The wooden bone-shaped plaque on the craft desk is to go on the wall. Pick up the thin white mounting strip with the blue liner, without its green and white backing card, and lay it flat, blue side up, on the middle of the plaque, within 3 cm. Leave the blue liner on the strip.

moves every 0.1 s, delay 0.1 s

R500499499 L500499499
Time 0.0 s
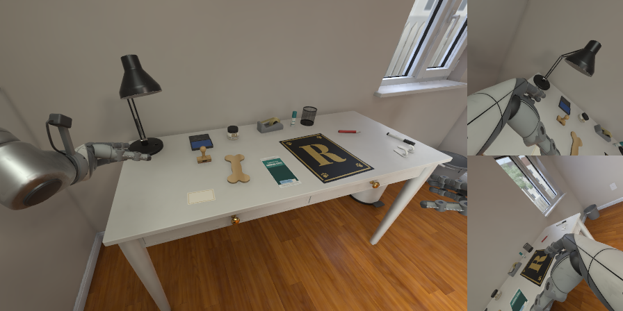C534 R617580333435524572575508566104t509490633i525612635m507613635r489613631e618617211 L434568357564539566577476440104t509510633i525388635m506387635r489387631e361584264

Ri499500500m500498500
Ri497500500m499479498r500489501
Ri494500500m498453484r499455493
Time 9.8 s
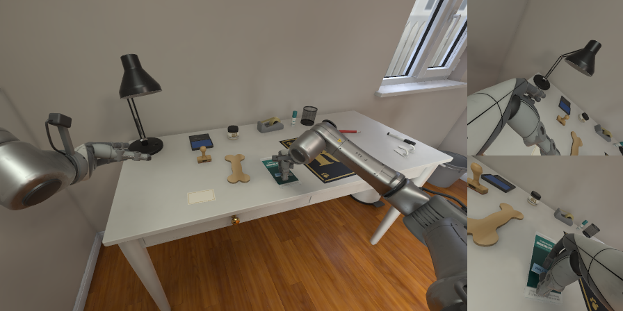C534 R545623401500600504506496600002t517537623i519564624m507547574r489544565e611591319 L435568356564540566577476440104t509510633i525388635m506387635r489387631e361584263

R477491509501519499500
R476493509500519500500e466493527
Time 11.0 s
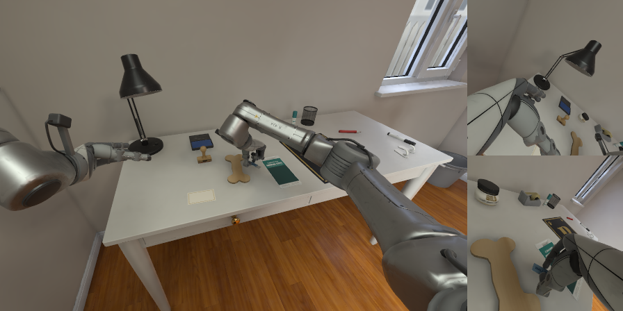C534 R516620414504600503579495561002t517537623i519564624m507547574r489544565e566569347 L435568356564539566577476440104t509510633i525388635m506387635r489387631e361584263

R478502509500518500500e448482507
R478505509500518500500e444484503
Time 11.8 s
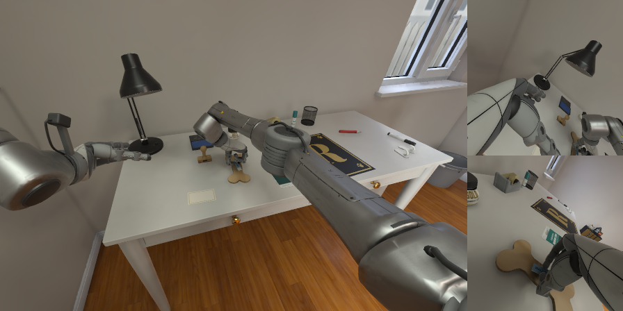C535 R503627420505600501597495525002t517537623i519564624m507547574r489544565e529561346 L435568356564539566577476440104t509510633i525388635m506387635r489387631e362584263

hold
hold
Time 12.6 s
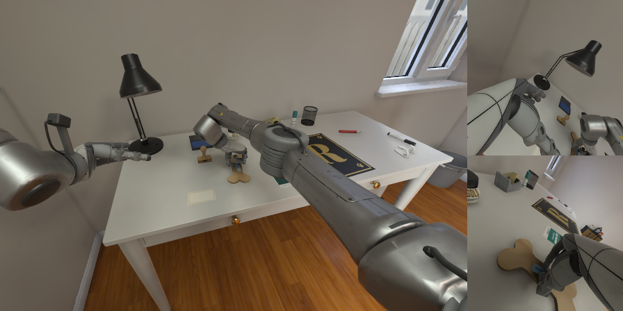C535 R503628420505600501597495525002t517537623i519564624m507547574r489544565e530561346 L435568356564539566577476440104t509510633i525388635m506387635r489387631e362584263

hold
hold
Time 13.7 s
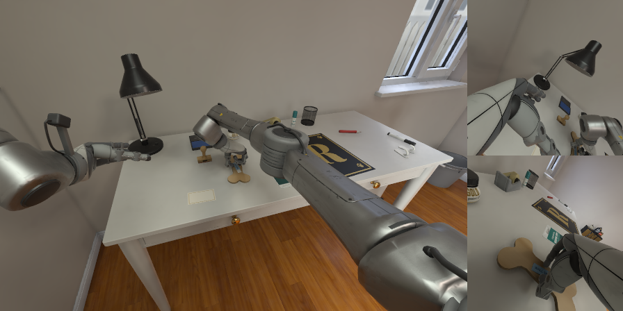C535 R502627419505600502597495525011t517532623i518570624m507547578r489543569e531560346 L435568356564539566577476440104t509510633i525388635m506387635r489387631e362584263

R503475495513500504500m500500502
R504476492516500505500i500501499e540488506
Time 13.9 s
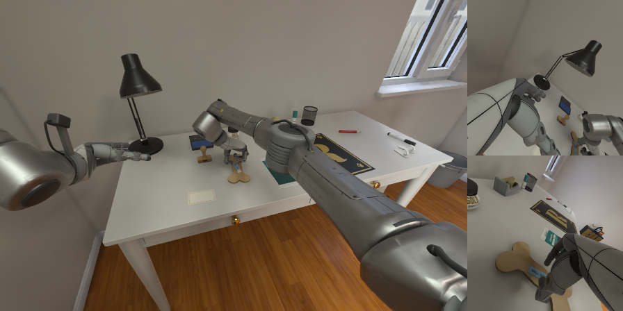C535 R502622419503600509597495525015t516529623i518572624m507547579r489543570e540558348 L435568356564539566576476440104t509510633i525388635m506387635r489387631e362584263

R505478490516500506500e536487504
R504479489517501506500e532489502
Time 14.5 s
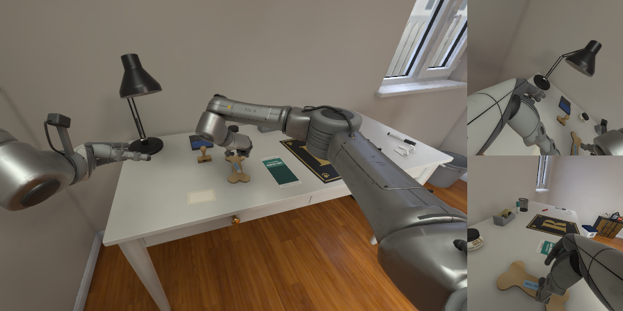C535 R504608414491588546597497524015t516528623i518573623m507547580r489543571e560547349 L435568356564539566576476440104t509510633i525388635m506387635r489387631e362584263

R506483483517500505500e515485498
R506485482517500505500e512487498
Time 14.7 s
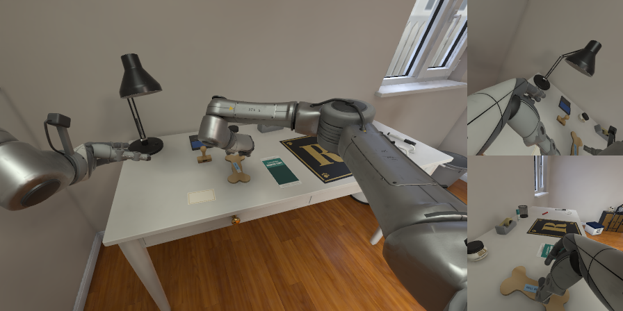C534 R504604412488583554597498523015t516528623i518573623m507547580r489543571e563545349 L435568356564539566576476440104t509510633i525388635m506387635r489387631e362584263

R506487480517500506500e508486498
R506489479517501506500e504485498
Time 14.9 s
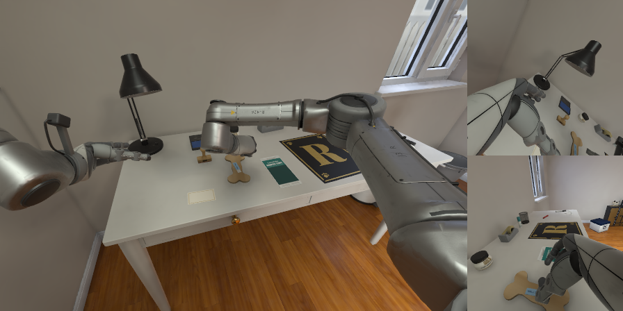C534 R506600408484572567597499524015t516528623i518573623m507547580r489543571e567540348 L435568356564539566577476440104t509510633i525388635m506387635r489387631e361584263

R506491480516501505500e502485498
R504494487510500503500
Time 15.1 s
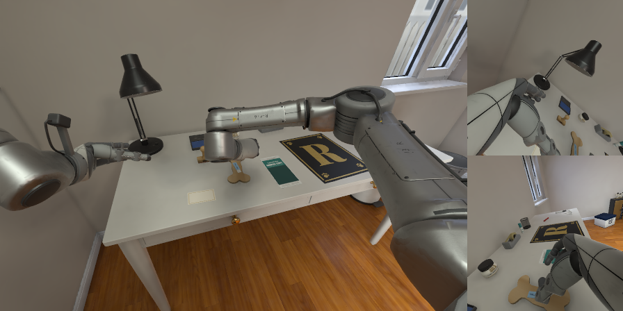C534 R507598404481562576597501523015t516528623i518573623m507547580r489543571e568537347 L435568356564539566577476440104t509510633i525388635m506387635r489387631e361584263

hold
R501499500
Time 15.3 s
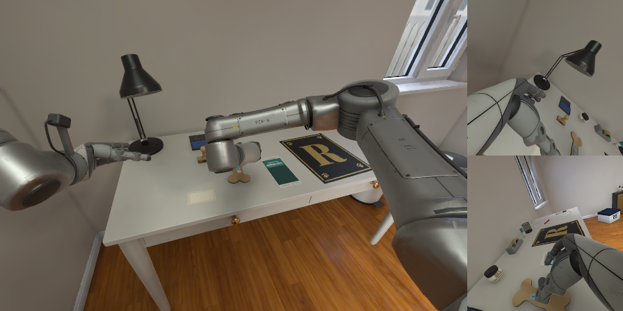C534 R507597402480557579597501524015t516528623i518573623m507547580r489543571e568536347 L435568356564539566577476440104t509510633i525388635m506387635r489387631e362584263

hold
hold
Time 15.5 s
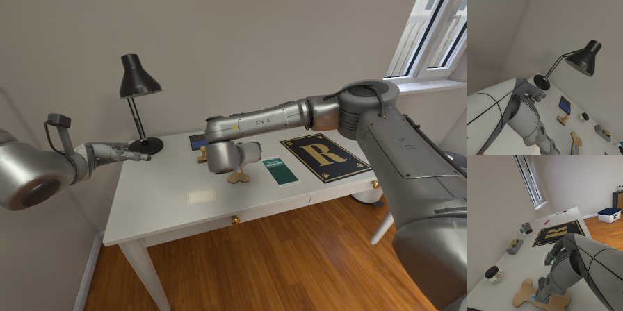C534 R507597402480557579597501523015t516528623i518573623m507547580r489543571e568536347 L435568356564539566577476440104t509510633i525388635m506387635r489387631e361584263

hold
R500499500
hold
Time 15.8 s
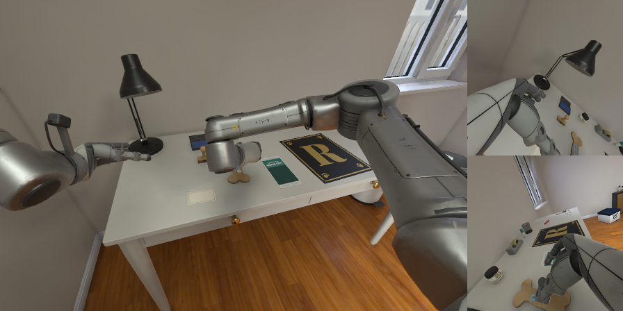C534 R507597402480558579597501523015t516528623i518573623m507547580r489543571e568536347 L435568356564539566577476440104t509510633i525388635m506387635r489387631e361584263

hold
hold
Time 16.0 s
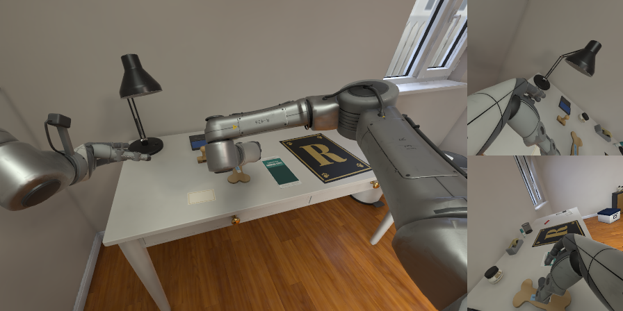C534 R507597402480558579597501523015t516528623i518573623m507547580r489543571e568536347 L435568356564539566577476440104t509510633i525388635m506387635r489387631e362584263

hold
hold
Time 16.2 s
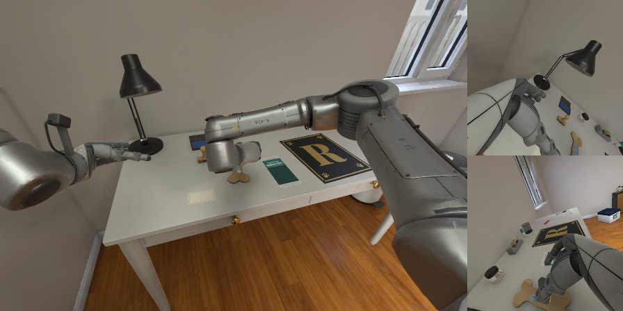C534 R507597402480558579597501523015t516528623i518573623m507547580r489543571e568536347 L435568356564539566577476440104t509510633i525388635m506387635r489387631e361584263

hold
hold
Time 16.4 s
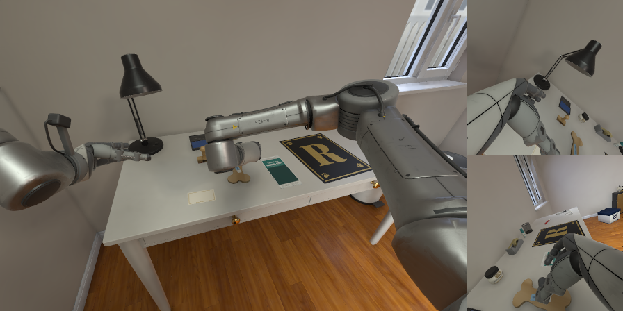C534 R507597402480558579597501523015t516528623i518573623m507547580r489543571e568536347 L435568356564539566577476440104t509510633i525388635m506387635r489387631e361584263

hold
hold
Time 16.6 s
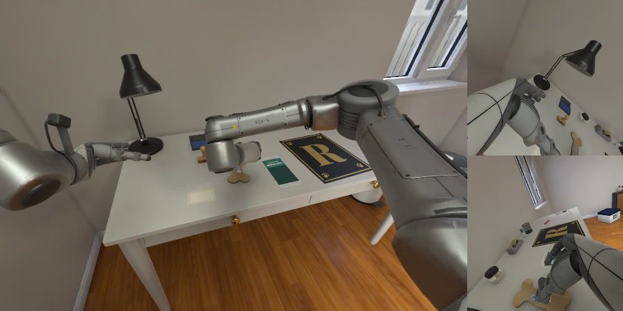C534 R507597402480558579597501523015t516528623i518573623m507547580r489543571e568536347 L435568356564539566577476440104t509510633i525388635m506387635r489387631e361584263

done
